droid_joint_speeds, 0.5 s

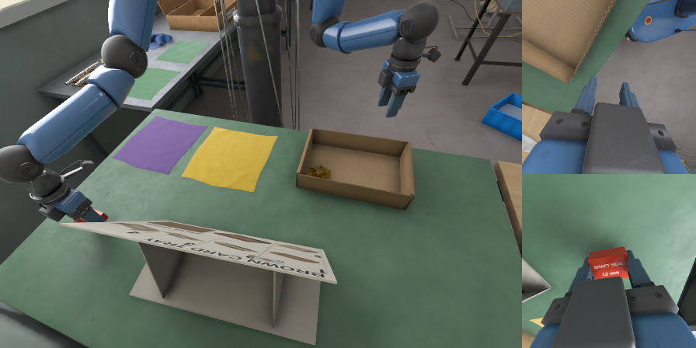R joints 36 35 49 0 -84 -9, 526 -538 45, 0 0 -100, -45 -89 0, 59. L joints 23 -10 125 -1 -115 -113, 334 324 127, -1 1 -100, -100 0 1, 44. Torso joints 751. Base. Camera 899 -72 578, -64 0 -76, 11 99 -9

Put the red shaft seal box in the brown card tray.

[-0.12, -0.56, 1.11, 0.00, -0.54, 0.09, 0.39, 0.00, 0.00, 0.00, 0.00, 0.00, 0.00, 0.53, 0.000, 0.000, 0.000, 0.000]
